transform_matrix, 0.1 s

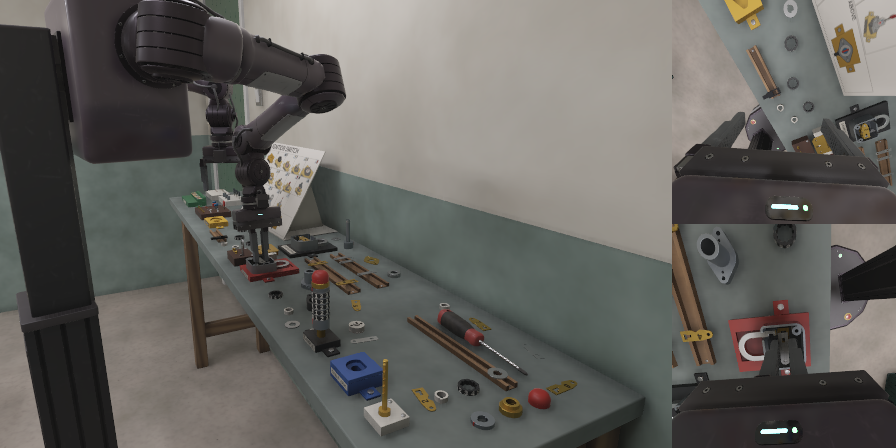R 330 58 44, -3 -14 -99, -98 18 0, 12. L 380 364 171, 0 0 -100, 77 -64 1, 110. Base. Camera -156 -923 411, 57 78 -26, 81 -59 -1
right matrix: -0.180 -0.983 -0.026 0.330 -0.973 0.181 -0.140 0.058 0.142 0.000 -0.990 0.044; gripper: 0.012
left matrix: 0.643 0.766 0.004 0.380 0.766 -0.643 -0.004 0.364 -0.001 0.006 -1.000 0.171; gripper: 0.110
base: 0.000 0.000 0.000

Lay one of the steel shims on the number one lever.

right matrix: -0.179 -0.984 -0.026 0.330 -0.974 0.181 -0.140 0.058 0.142 0.000 -0.990 0.042; gripper: 0.009
left matrix: 0.643 0.766 0.004 0.380 0.766 -0.643 -0.003 0.364 0.000 0.006 -1.000 0.171
